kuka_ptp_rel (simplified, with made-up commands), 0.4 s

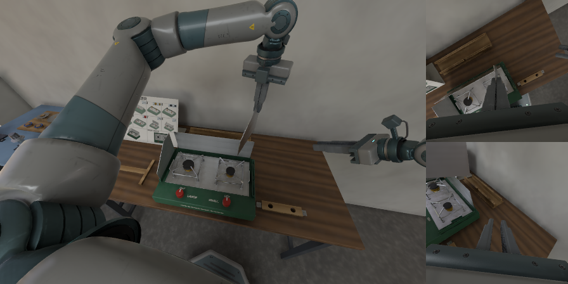R joints 59 59 -56 116 -97 53 -5, 641 -201 292, 44 63 -64, 81 -58 0, 20. L joints 106 23 -87 95 -81 95 65, 620 59 411, 13 -2 -99, -14 -99 0, 1. Torso joints 782. Base. Head 23 46. Camera 131 30 708, 64 27 -72, 39 -92 0

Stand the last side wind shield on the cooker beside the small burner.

R: PTP_REL {A1 0.02, A2 -0.11, A3 -0.05, A4 0.01, A5 -0.17, A6 0.05, A7 0.13}
L: PTP_REL {A1 -4.14, A2 -3.70, A3 -4.65, A4 3.09, A5 -4.28, A6 -4.91, A7 17.11}
L: GRIP(0.0)
